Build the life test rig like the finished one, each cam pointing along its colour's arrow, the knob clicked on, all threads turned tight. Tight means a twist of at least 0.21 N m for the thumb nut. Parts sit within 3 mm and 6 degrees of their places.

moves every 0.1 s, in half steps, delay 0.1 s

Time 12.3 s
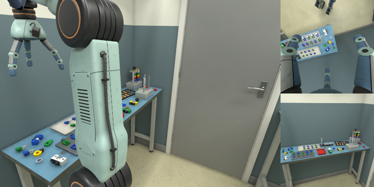C521 R414532388500600500404500473142t500418647i571541647m429541647e479498339

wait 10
B500499501
B502497502
B503495505
B505492508
B506489510
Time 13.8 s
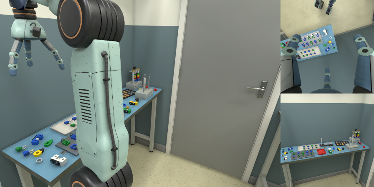C521 R415532389500600500404500472142t500418647i571541647m429541647e481498340

B508486513
B509484515
B511482517
B513479520
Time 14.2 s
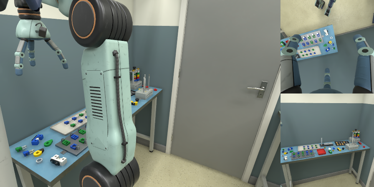C521 R418532391500600500405500468142t500418647i571541647m429541647e486498346

B514477522
B515474524
B516472526
B517471528
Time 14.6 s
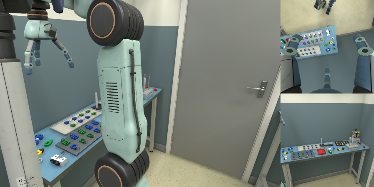C521 R422532396500600500408500462142t500418647i571541647m429541647e493499356

B519470529
B520468531
B521466532
B522464534
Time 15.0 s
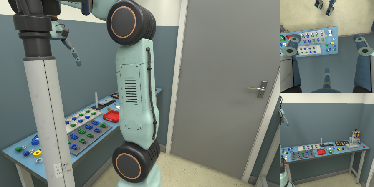C521 R427532402500600500411500454142t500418647i571541647m429541647e502499369

B522464534
B522464535
B523462537
B524461537
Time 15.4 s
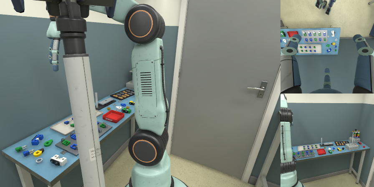C521 R432532410500600500417500445142t500418647i571541647m429541647e510499385

B524460538
B524461537
B524461538
B524461538
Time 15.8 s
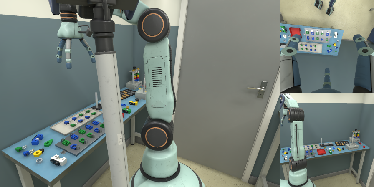C521 R438532419500600500424500436142t500418647i571541647m429541647e518498403

B524461538
B524461536
B523462536
B523463536
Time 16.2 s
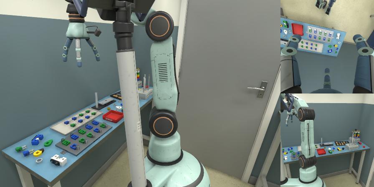C521 R441532428500600500431500427142t500418647i571541647m429541647e523499422

B522464535
B521466532
B520467531
B520467531
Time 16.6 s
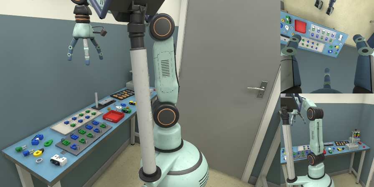C521 R444532437500600500439500421142t500418647i571541647m429541647e525499439

B518469529
B517472527
B516474525
B514476523
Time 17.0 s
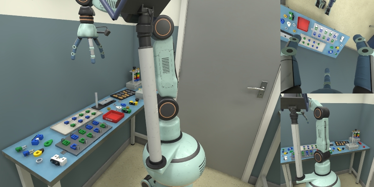C521 R445532445500600500446500416142t500418647i571541647m429541647e526499453

B513478521
B511481518
B510483516
B509485514
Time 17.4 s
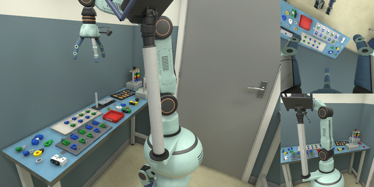C521 R445532451500600500451500413142t500418647i571541647m429541647e526498463

B508487512
B506490510
B504493507
B502495504
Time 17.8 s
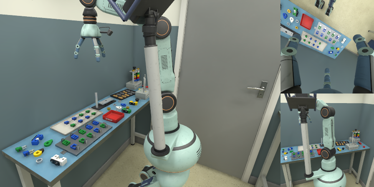C521 R445532454500600500454500411142t500418647i571541647m429541647e526498468

hold
hold
hold
hold
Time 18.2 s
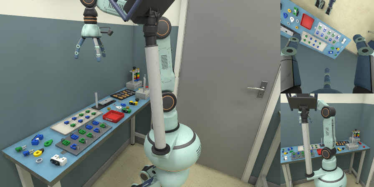C521 R446532454500600500455500411142t500418647i571541647m429541647e526498468

hold
hold
R496506494t500512500i490494500m510494500
R489514489
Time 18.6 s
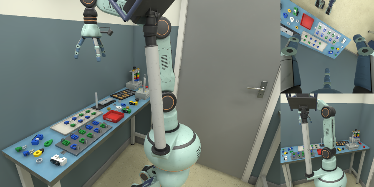C521 R446532454500600500455500411142t500418647i571541647m429541647e526499468

R483524483t500511500i491495500m509495500
R476534480500502500500t500507499i491495499m509495499
R470542472t500506500i491495500m509495500
R465548464t500505500i491495500m509495500
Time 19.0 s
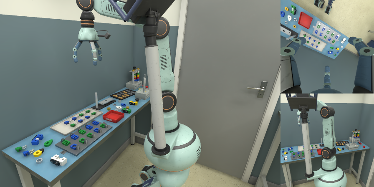C521 R441539450500600500454500411117t500433647i557533647m443533647e522499467

R459558459500502500500t500506500i490494500m510494500
R453566455t500507500i490494500m510494500
R450568454t500508500i490494500m510494500
R450568452498502502500t500508500i490494500m510494500
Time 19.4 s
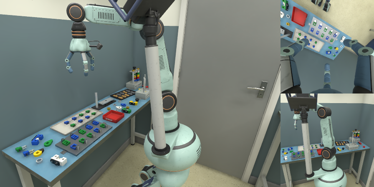C521 R432551441501600500453501412095t500440647i546526647m454526647e512501464

R452566451498504502500t500508500i490494500m510494500
R452566453t500508500i490494500m510494500
R450568454500502500500t500508500i489494500m511494500
R450570452t500511500i489494500m511494500
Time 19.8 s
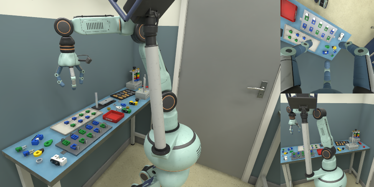C521 R421566431500600500451500413071t500450647i535520647m465520647e501505459

R450570452498502502500t500512500i495497500m505497500
R450568454498502502500t500512500i495497500m505497500
R452568453t500512500
R452568453500502500500t500505498i491495497m509495497
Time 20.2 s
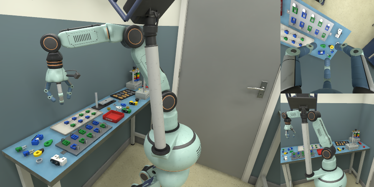C521 R410581420500600500450500413050t500464647i527515647m473515647e488512452

R452568453500504502500t500518493i475486487m525486487
R452572453t500505499i494497498m506497498
R455574455498502502500t500514496i487493494m513493494
R455576457t500494504i515508507m485508507
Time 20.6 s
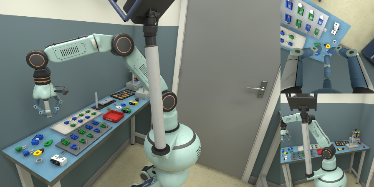C521 R400596410500600500449500414018t500476644i512507641m488507641e477522444

R459576463500502500500
R465580466
R474578474500502502500
R481576481498502502500
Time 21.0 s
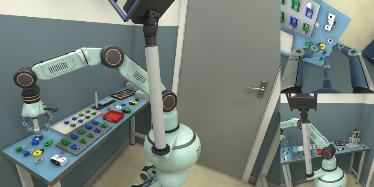C521 R392613402501600500447501415040t500472647i524514647m476514647e467534438

R489572491
R496564496500502502500
R500550500
R500536500500502500500
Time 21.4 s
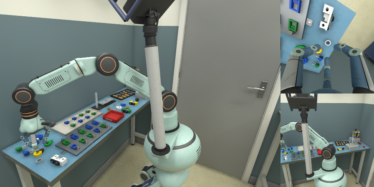C521 R390628400500600500446500416042t500471647i525514647m475514647e464540436

R500524500
R500518500
R500512500
R500510500
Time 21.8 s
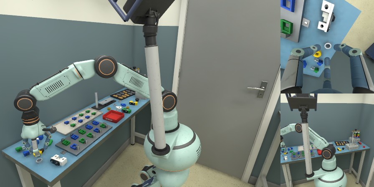C521 R390633400500600500446500416042t500471647i525514647m475514647e463541435

R500508500
hold
R500502500
hold
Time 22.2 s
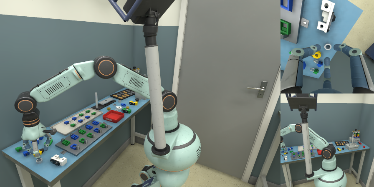C521 R390635400500600500446500416042t500471647i525514647m475514647e463542435

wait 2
R500504500
R498512500
R498522500
R496528500
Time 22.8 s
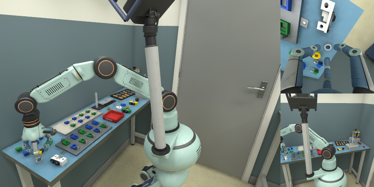C521 R389636400500600500446500416042t500471647i525514647m475514647e462543435

R496532500
R498530500
R500522500
R500514500
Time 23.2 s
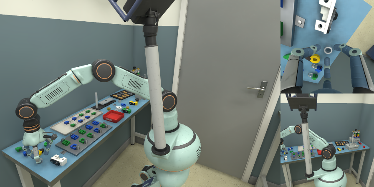C521 R389643400500600500446500416042t500471647i525514647m475514647e460546435

R500508500
hold
hold
hold
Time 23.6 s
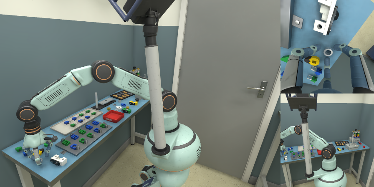C521 R389644400500600500446500416042t500471647i525514647m475514647e460546434

R500500500
R500504500
R500506500
R500508500
R500508500
R500508500
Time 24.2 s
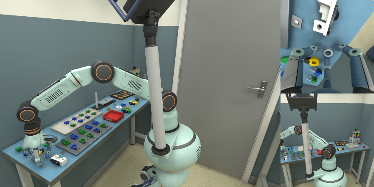C521 R389646400500600500446500416042t500471647i525514647m475514647e460547434

R500506500
R500500500
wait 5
Rt500504500i496498500m504498500
Rt500512500i489494500m511494500
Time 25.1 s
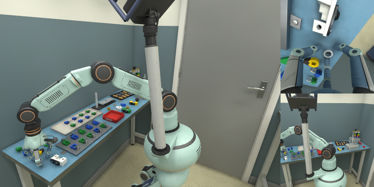C521 R389646400500600500446500416042t500471647i525514647m475514647e460547434

Rt500512500i489494500m511494500
Rt500503499i495498498m505498498
R500500500t500506497i490495495m510494495
Rt500511494i483491490m517491490
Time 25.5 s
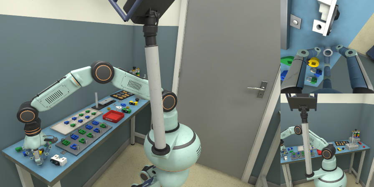C521 R389646400500600500446500416025t500481646i518510647m482510647e460547434

Rt500515493i479489488m521489488
hold
R500498500
R500488500t500512494m520491489
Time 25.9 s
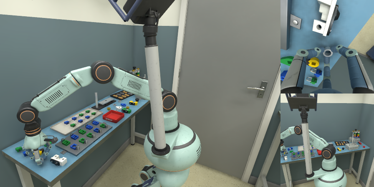C521 R389646400500600500446500416021t500483645i517509646m483508646e460547434

R502474504
R514462525500504500500
R530456550500508500500
R546454579500512500500
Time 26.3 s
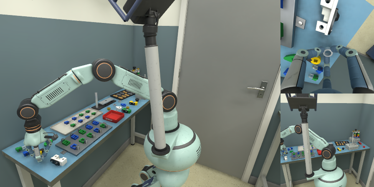C521 R391640404500600500444500417020t500484645i517508646m483508646e463539438

R556456600500516500500
R562458608500516500500t500510495i478491488m522493489
R564462612500516498500
R566464611500516498500
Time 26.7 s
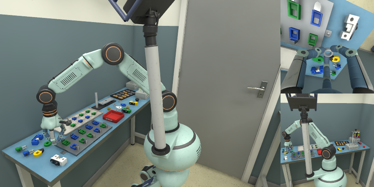C521 R403631425499600500435499424020t500484644i518508646m483508646e475522452

R564466610500516498500
R567468613502518498500
R565470616502518498500
R565468616502518498500i477492488m522493488
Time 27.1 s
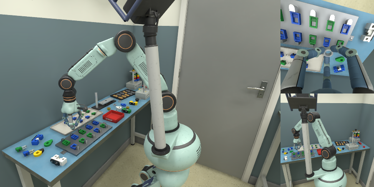C521 R417624449499600499426499433020t500484644i518508646m483508646e489511463

R565468614502516498500
R567470613502516498500
R564470612502518500500
R565470614502518500500
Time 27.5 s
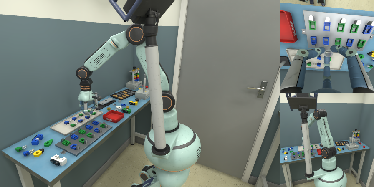C521 R431617473499600499418499442020t500485644i518508646m483508646e504504470

R565470614500516498500
R565470616500516498500
R563470614502516498500i477493488m522494489
R565470616502518498500
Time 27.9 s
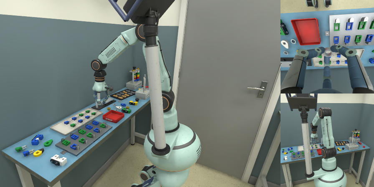C521 R445611497499600499412498453020t500485644i518508646m483509646e515501472

R565470614502518498500
R565470614502516498500
R565470616502516498500t500509496i477493488
R565470616502516498500
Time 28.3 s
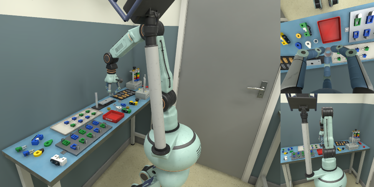C521 R459605521499600499407499464020t500485644i517509646m483509646e518500474

R565470616502518498500
R565470616502518498500
R565470616502516498500
R563470616502516500500
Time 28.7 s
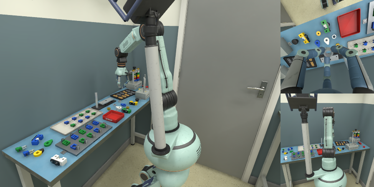C521 R473598545499600499403499476020t500485644i517510646m483509646e517502480

R565470618502516500500t500508497m523494488
R565472616502516498500
R567472615502518498500
R565472616502518498500
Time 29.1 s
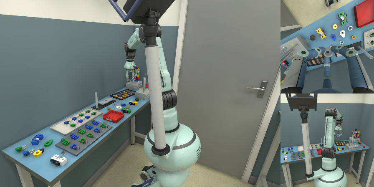C521 R487592570499600499401499488020t500485645i517510646m483509646e516506494

R565472616502516500500
R565474614502516500500
R564474612502516498500
R567476613502516498500
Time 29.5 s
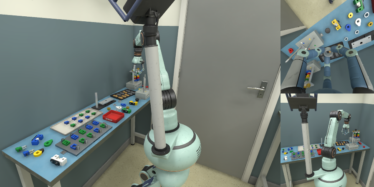C521 R501585594499600499400499501020t500484645i517510646m483509646e518515513

R562480610502516500500
R553486592500514500500
R541496571500510500500
R523512542502508500500
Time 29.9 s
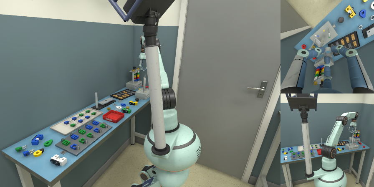C521 R514581616500600499401500512020t500484645i517510646m483509646e524532533

R509524519502506500500
R500522504
R500518500
R500512500
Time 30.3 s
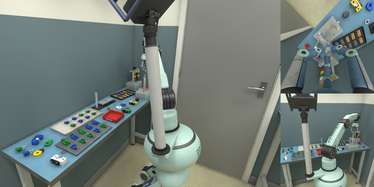C521 R516585620500600499401500515020t500484645i517510646m483510646e524534534

hold
R498502500
hold
hold
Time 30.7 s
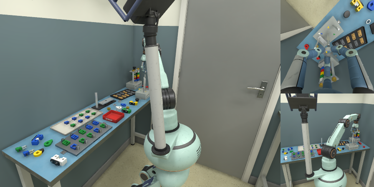C521 R516587620500600500401500515020t500484645i517510646m483510646e524534534

hold
R502506496t500507496i477493487m523494487
R501512492500500502500
R501518492502500504500
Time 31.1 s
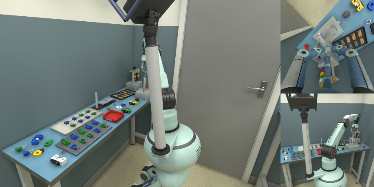C521 R516588619499600500401499515021t500484645i517510646m484510646e524532533

R502522494
R500522496500500502500
R498524498
R500528500
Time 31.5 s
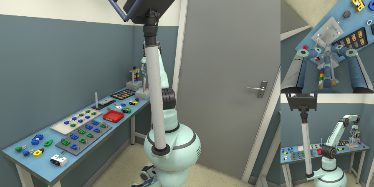C521 R516593618497600500401497515021t500484645i517510646m484510646e524530531

R500534500
R500532500
R500528500
R500524500t500507497i476494488m523493488
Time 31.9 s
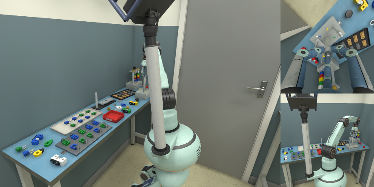C521 R516599618497600500401497515021t500484645i517510646m484510646e524531532

R500526500
R500538500
R500548500
R500554500
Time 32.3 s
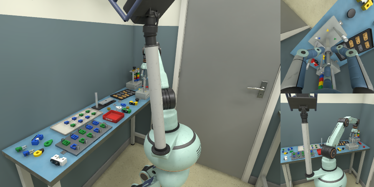C521 R516608618497600500401497515021t500484645i517510646m484510646e523532533

R498550498
R498536498
R500522498
R500510500i476493487
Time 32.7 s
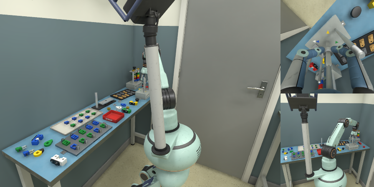C521 R516616618497600500401497515021t500484645i517510646m483510646e523533534

hold
hold
R500500498
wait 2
Rt500505498i483493492m517493492
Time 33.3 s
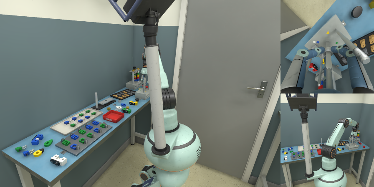C521 R516616618497600500401497515021t500484645i517510646m483510646e523533534

Rt500502500i494498498m506498498
R500498500t500499500i501501500m499501500
Rt500497500i503502500m498502500
Rt500495500i504503500m497503500
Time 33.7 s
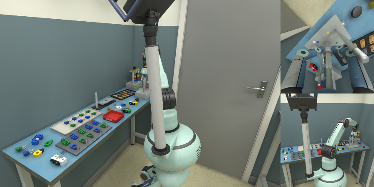C521 R516616618497600500401497515025t500482646i519511646m481511647e523534534

Rt500492500i505503500m496503500
Rt500494501i503502500
Rt500496501
hold
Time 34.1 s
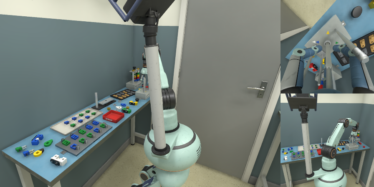C521 R516616618497600500401497515036t500475646i522513646m477513647e523534534

R500498500t500499500
R500496500
R500496500
R500494500
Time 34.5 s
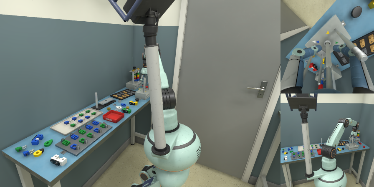C521 R516615618497600500401497515037t500474646i522513646m477513647e523533534

R500484500
R500472500
R500450500
R500428500t500494500i506503500m495503500
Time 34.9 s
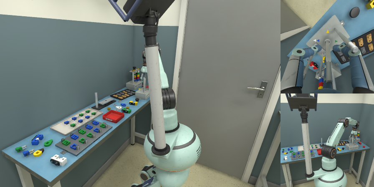C521 R516609618497600500401497515037t500474646i522513646m477513647e523532533

R500416502
R500414500
R498414496500504500500
R491420489500506500500
